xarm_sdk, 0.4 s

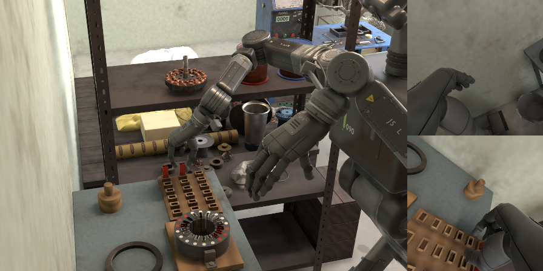R 428 -345 111, 0 1 -100, 98 -17 0, 13, tips 15 27 124, 15 67 125, 7 44 74, -10 40 66, -22 40 59. L 423 238 432, 0 0 -100, -100 0 0, 96, tips 15 12 123, 21 -106 124, 4 -106 125, -13 -107 122, -28 -104 102. Camera 806 901 964, -29 -81 -50, -94 34 0
right.set_servo_cartesian([428.4, -344.8, 110.8, 180.0, -0.5, 80.0])
right.set_gripper_position(118)
right.move_thumb(14.8, 27.2, 123.9)
right.move_index(14.7, 67.3, 125.4)
right.move_middle(6.5, 43.6, 74.2)
right.move_ring(-9.8, 40.1, 65.8)
right.move_little(-21.6, 39.5, 59.0)
left.set_servo_cartesian([423.0, 238.2, 431.9, 180.0, 0.0, -90.0])
left.set_gripper_position(850)
left.move_thumb(15.1, 12.0, 123.1)
left.move_index(21.1, -105.7, 124.2)
left.move_middle(4.0, -106.2, 125.3)
left.move_ring(-12.5, -106.9, 121.6)
left.move_little(-28.1, -104.4, 102.2)

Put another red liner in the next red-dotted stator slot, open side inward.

right.set_servo_cartesian([407.6, -412.2, 92.2, 179.8, -0.1, 84.1])
right.set_gripper_position(115)
right.move_thumb(15.0, 27.6, 123.9)
right.move_index(14.5, 67.1, 125.3)
right.move_middle(6.4, 43.7, 74.4)
right.move_ring(-9.8, 40.1, 65.7)
right.move_little(-21.6, 39.6, 58.8)
left.set_servo_cartesian([422.7, 238.1, 432.0, 179.9, 0.0, -90.0])
